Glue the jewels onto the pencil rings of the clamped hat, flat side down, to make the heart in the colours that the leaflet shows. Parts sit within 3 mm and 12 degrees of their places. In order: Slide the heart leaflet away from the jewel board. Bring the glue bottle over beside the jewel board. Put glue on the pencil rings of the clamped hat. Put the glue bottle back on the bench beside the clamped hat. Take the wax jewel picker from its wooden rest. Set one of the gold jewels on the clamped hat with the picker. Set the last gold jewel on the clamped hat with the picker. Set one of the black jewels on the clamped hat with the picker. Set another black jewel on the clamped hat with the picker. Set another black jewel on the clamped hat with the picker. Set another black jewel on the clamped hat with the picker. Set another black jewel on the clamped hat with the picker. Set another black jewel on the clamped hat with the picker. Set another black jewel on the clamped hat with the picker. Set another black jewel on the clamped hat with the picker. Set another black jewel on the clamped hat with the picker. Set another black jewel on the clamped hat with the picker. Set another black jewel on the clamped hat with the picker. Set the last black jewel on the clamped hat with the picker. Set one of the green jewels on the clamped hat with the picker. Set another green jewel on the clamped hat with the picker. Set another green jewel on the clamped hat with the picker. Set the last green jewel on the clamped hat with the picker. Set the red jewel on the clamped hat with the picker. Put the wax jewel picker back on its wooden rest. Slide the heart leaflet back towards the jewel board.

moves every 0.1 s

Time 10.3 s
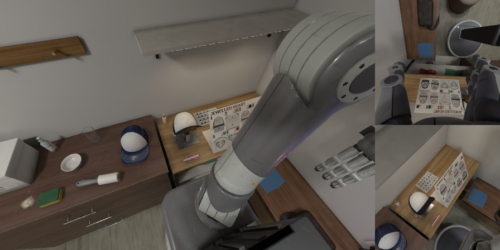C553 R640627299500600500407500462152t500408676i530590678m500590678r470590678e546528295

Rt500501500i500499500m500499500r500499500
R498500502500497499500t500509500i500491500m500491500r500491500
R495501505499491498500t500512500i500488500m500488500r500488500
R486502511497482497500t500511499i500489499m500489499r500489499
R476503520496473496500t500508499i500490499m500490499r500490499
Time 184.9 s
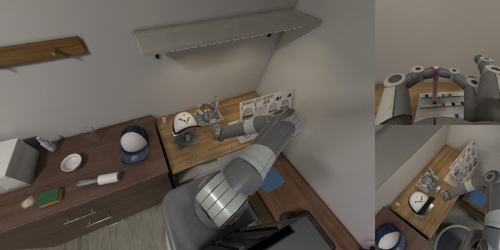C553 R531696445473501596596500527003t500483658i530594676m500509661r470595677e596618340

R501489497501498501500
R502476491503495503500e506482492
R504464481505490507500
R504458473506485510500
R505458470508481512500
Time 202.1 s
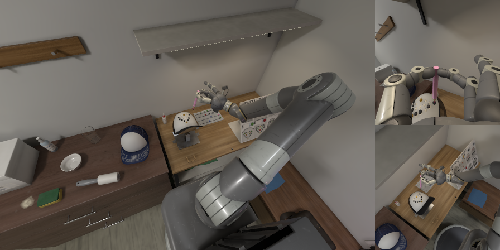C553 R516647419417493556551534579003t500483658i530594676m500509661r470595677e592572325

R492513496498499513500
R496511498499499507500
R498506499500499503500
hold
hold
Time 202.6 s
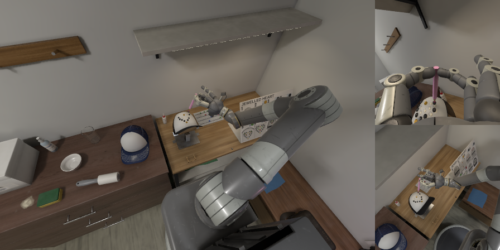C553 R513652418418483555544542579003t500483658i530594676m500509661r470595677e596583328

hold
hold
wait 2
R499504499
R498509498
R497508498500500501500
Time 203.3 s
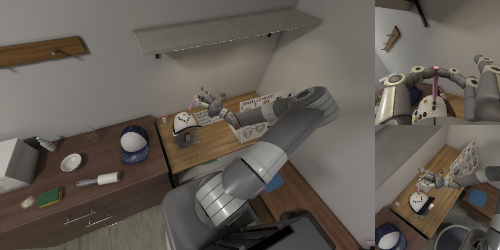C553 R513654417418483555544542579003t500483658i530594676m500509661r470595677e596584329

R498505499
R499502499
hold
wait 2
R500498501
R502495502500501500500
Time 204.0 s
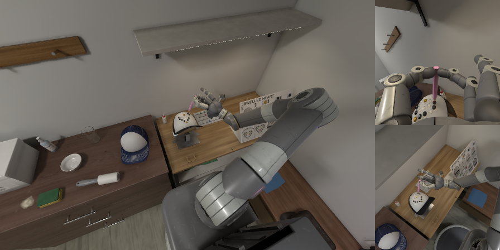C553 R513654417418483555544542579003t500483658i530594676m500509661r470595677e597586329

R506492505500503499500
R510493509501505497500
R516501516503511494500
R522510523505517491500
R524521525505521489500
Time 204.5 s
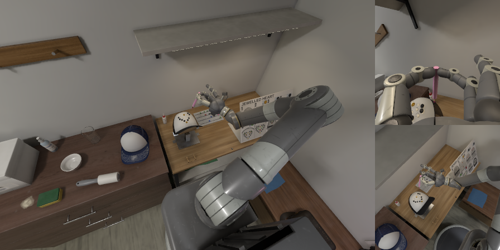C553 R520654425427487567560534572003t500483658i530594676m500509661r470595677e597583328

R523529524505523487500e500512508
R521535523504523487500e498517513
R520539523502522487500
R521542524501519488500
R522542525500517489500
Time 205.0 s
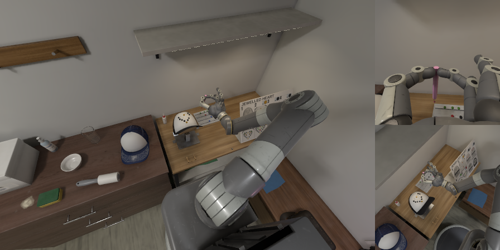C553 R533673438455495589589512545003t500483658i530594676m500509661r470595677e596594334

R523542525500514491500
R523541523499511493500
R521535518499508495500
R516526513499506496500
R511519508
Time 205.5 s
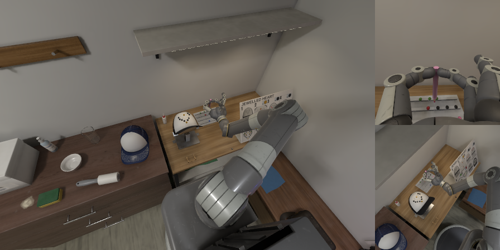C553 R544693450472500596596501528003t500483658i530594676m500509661r470595677e594609341

R506513504
R502507502
hold
hold
hold
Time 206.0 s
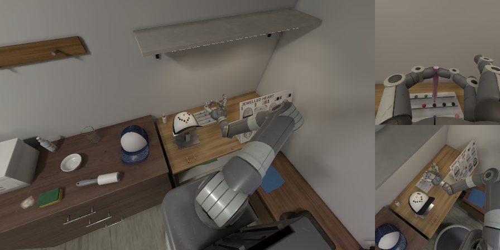C553 R546697451473501596596500527003t500483658i530594676m500509661r470595677e594612342

hold
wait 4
R501504500
R501508499e497504503
R500509499e497507504
R499507500
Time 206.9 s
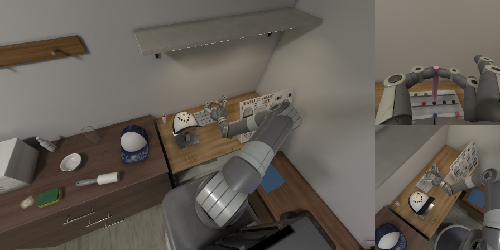C553 R546699451473501596596500527003t500483658i530594676m500509661r470595677e593614342

R501504500
hold
R500498500
R500495500
R501492500
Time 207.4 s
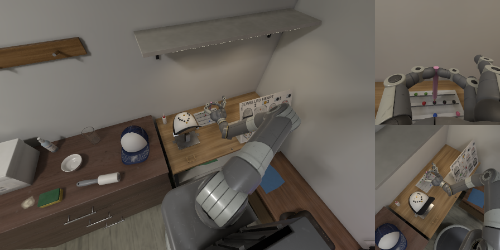C553 R546700451473501596596500527003t500483658i530594676m500509661r470595677e593615342

R501492500
R500494500
R499496500
hold
R500499500
